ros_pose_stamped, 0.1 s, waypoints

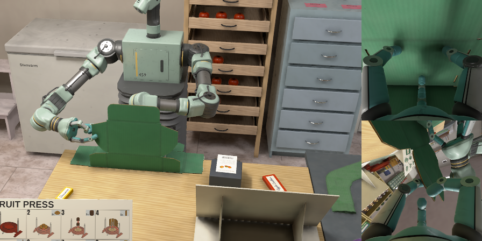R 598 -152 947, 25 96 -10, -55 22 81, 10, tips 0 1 146, 17 9 108, -16 10 108. L 502 16 817, 1 -1 -100, -50 87 -2, 94, tips 0 55 146, 48 -27 147, -47 -27 147. Base. Camera 2087 317 1938, -85 -7 -51, -10 100 2
right_pose: {position: {x: 0.5976, y: -0.1520, z: 0.9470}, orientation: {x: -0.139, y: 0.728, z: 0.608, w: 0.285}}
right_gripper: {position: 0.0102}
right_thumb: {thumb_x: 0.0000, thumb_y: 0.0014, thumb_z: 0.1457}
right_index: {index_x: 0.0166, index_y: 0.0092, index_z: 0.1081}
right_middle: {middle_x: -0.0164, middle_y: 0.0097, middle_z: 0.1082}
left_pose: {position: {x: 0.5018, y: 0.0156, z: 0.8173}, orientation: {x: -0.259, y: 0.966, z: -0.008, w: 0.005}}
left_gripper: {position: 0.0935}
left_thumb: {thumb_x: 0.0000, thumb_y: 0.0553, thumb_z: 0.1465}
left_index: {index_x: 0.0477, index_y: -0.0269, index_z: 0.1468}
left_middle: {middle_x: -0.0471, middle_y: -0.0269, middle_z: 0.1467}
base: {forward: 0.0000, left: 0.0000, turn_left: 0.000}

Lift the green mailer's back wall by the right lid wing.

right_pose: {position: {x: 0.6473, y: -0.1510, z: 0.9369}, orientation: {x: -0.109, y: 0.738, z: 0.592, w: 0.304}}
right_gripper: {position: 0.0120}
right_thumb: {thumb_x: 0.0000, thumb_y: 0.0034, thumb_z: 0.1447}
right_index: {index_x: 0.0167, index_y: 0.0092, index_z: 0.1081}
right_middle: {middle_x: -0.0162, middle_y: 0.0097, middle_z: 0.1084}
left_pose: {position: {x: 0.5006, y: 0.0163, z: 0.8064}, orientation: {x: -0.258, y: 0.966, z: -0.003, w: 0.004}}
left_gripper: {position: 0.0967}
left_thumb: {thumb_x: 0.0000, thumb_y: 0.0550, thumb_z: 0.1460}
left_index: {index_x: 0.0487, index_y: -0.0300, index_z: 0.1478}
left_middle: {middle_x: -0.0491, middle_y: -0.0299, middle_z: 0.1477}
base: {forward: -0.0001, left: -0.0005, turn_left: 0.000}
